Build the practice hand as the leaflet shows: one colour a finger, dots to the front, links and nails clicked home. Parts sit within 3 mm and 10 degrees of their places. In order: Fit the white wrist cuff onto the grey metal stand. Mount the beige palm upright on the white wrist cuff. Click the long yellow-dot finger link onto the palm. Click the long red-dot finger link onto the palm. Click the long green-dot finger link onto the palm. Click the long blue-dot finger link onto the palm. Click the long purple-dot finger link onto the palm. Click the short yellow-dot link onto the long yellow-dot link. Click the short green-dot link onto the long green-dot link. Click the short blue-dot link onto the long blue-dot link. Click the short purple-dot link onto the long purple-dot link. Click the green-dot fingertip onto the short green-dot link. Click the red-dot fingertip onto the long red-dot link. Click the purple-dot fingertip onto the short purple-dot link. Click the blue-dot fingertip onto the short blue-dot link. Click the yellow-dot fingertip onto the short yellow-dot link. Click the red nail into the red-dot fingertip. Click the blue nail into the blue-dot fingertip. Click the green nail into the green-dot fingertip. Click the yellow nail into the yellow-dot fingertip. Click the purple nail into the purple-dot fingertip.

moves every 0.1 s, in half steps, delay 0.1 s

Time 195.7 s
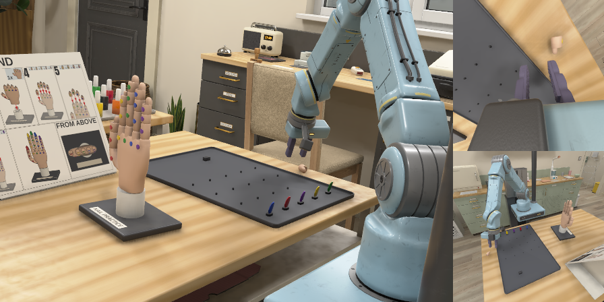C515 R547600625488594532594500533029e570496552

R521518527
R511510515
R504504507
hold
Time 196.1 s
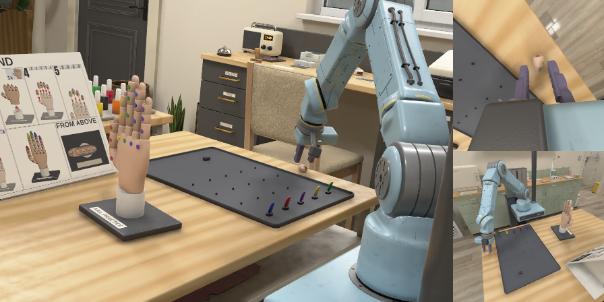C515 R553605632488594533595501533029e574501557

hold
hold
R501512501
R503524500
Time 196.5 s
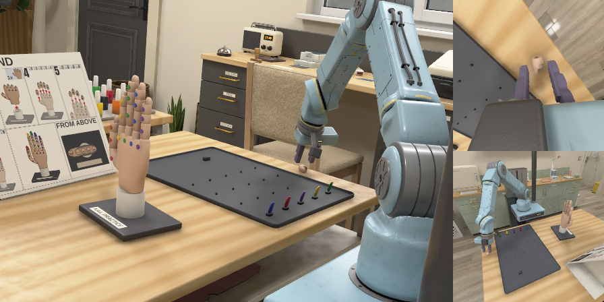C515 R553605632488594533595501533029e574502557

R503528500500502500500
R503522500
R503512500
hold
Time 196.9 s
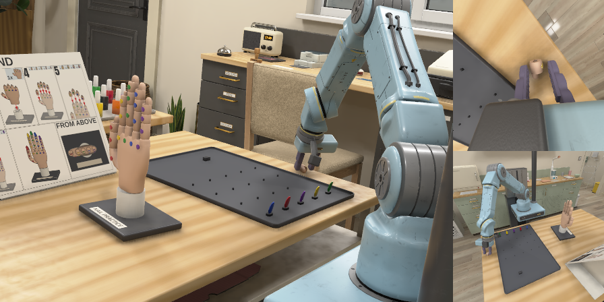C515 R554610632489594533595500532029e574505559

R500500500
R500500500500500500471
hold
hold
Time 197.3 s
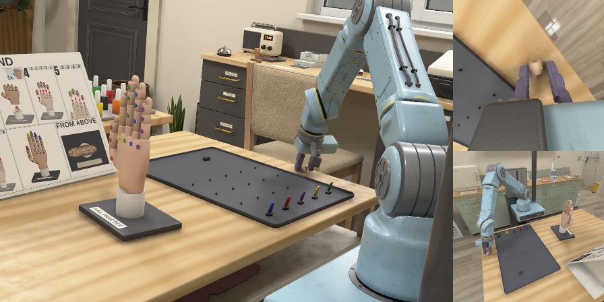C515 R554611632489594533595500532022e574505559

hold
hold
hold
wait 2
R500488500
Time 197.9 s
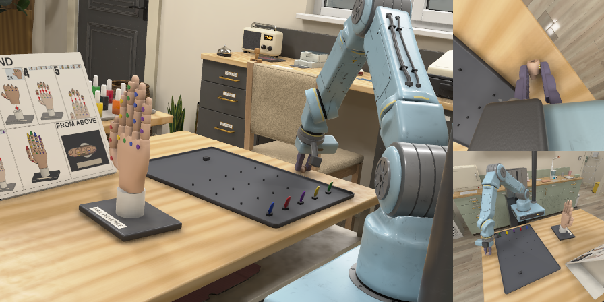C515 R554611632489594533595500532018e574505559

R499476499499500501500
R489464491495504507500
R477458480488512514500
R456466464478522523500
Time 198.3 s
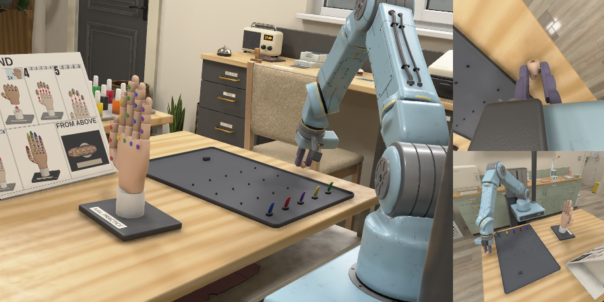C515 R553606632487594532595503531018e575502557

R441482451469528531500
R435492443463532534500
R431492441457534533500
R426494440453534532500
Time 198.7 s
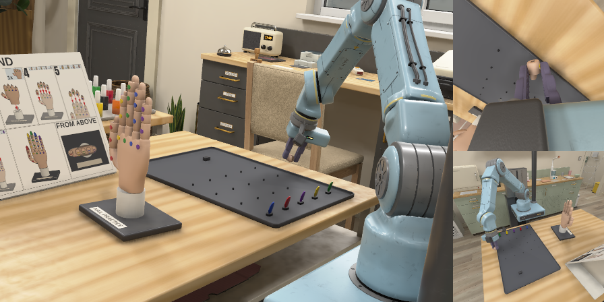C515 R542601622473595516596526508018e577499555

R429496440453534529500
R431496439452534527500
R428494439449534527500e506516513
R429496440446532524500e505520514
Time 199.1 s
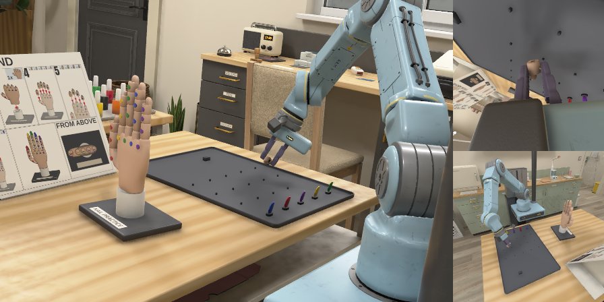C515 R526599609454588493586543472018e577501556

R432496440445528520500e499524517
R428496439444526519500
R432496440443526517500
R432498440441524516500
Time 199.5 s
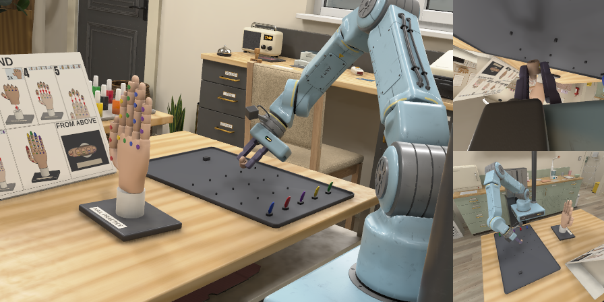C515 R511598596437573473569536438018e577505560

R433500442441520513500
R435504443444516510500
R443512452453512508500
R465528470471508504500
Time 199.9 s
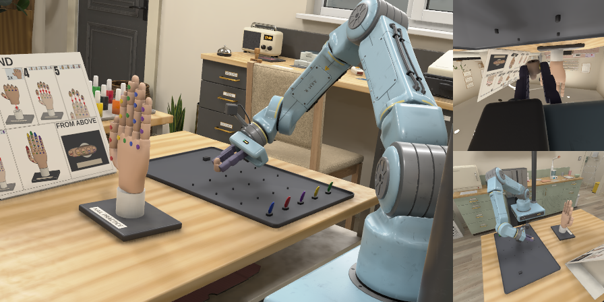C515 R497598583426551456556510417018e573512564

R486540488487504504500
R497532497
R500520500
R500508500
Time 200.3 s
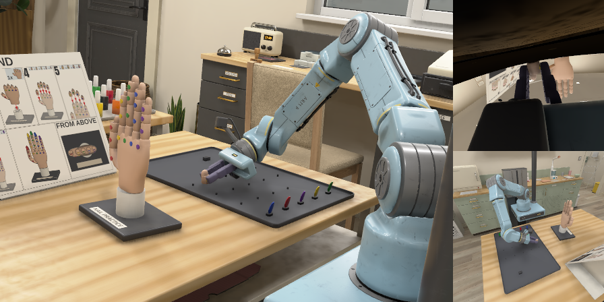C515 R492604579423543453552499415018e571520568

hold
hold
hold
R500508500500504500500
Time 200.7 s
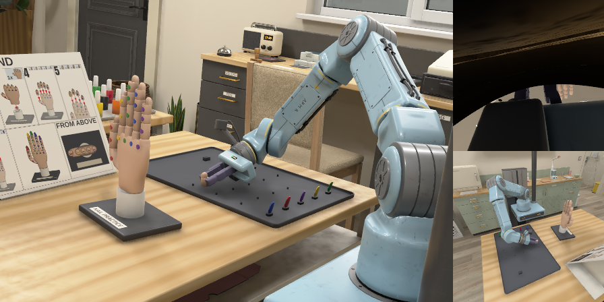C515 R492605579423543453552500415018e571521568

R501516501500506497500
R501514501
R500508500500502500510
R500504500501500501507
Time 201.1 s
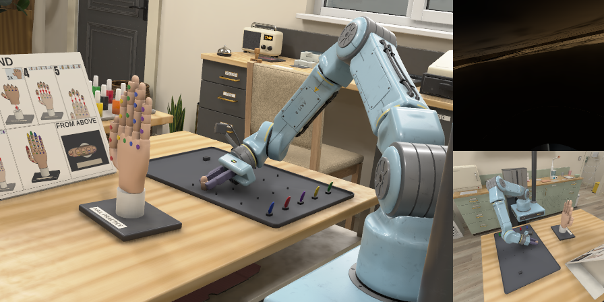C515 R492608579422544455550499413018e571521569

R500502500500500500500
hold
hold
R500500503
R497500506
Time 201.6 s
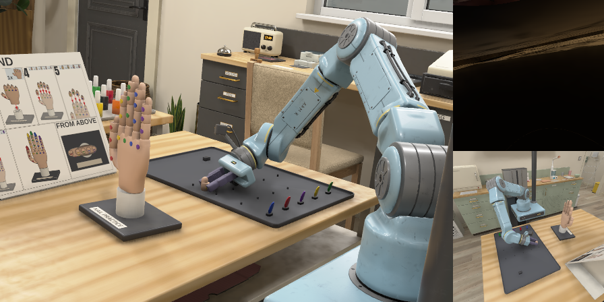C515 R492608579422544455550499413025e571522569

hold
hold
hold
R500486500501498501500
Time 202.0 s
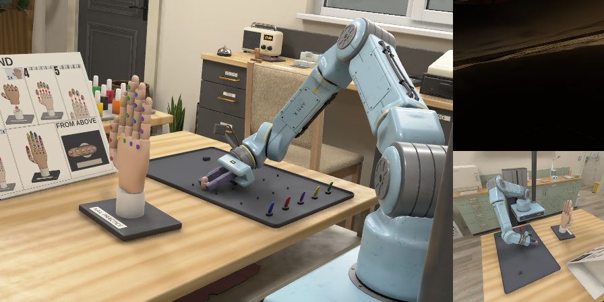C515 R492608580422544455550499413025e571522569

R500472500507496502500
R497470497520492501500
R493478495533486497500
R490484495542480489500
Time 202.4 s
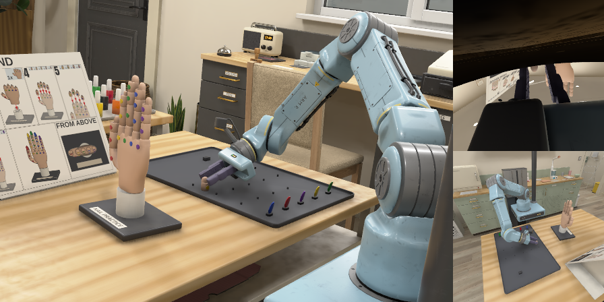C515 R492604580423546456552505415025e571518567

R493486495545478478504
R496488496545480470500
R497490497544480465500
R499492499540480461500
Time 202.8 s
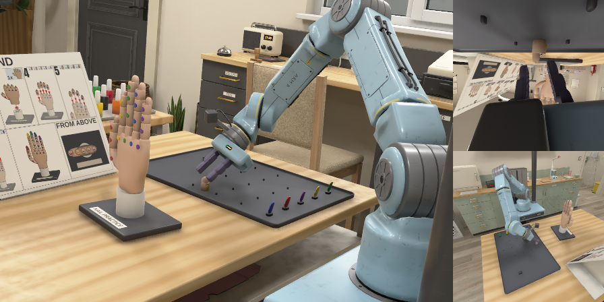C515 R490601579438569464567523429029e562505558

R500494500537482458500
R501494501536484456500
R501494501535484455500
R501492501530484456500
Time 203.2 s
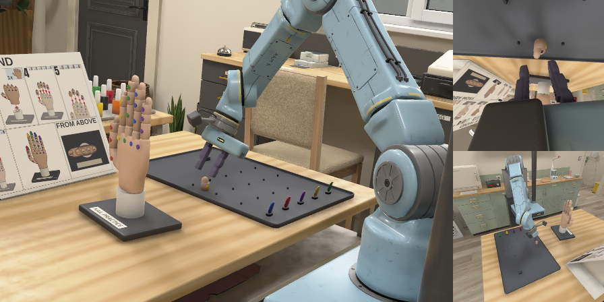C515 R491600578466592480582519446029e545495544

R503494500524486462500
R504502502518490470500
R501512501514494477500
R501518501
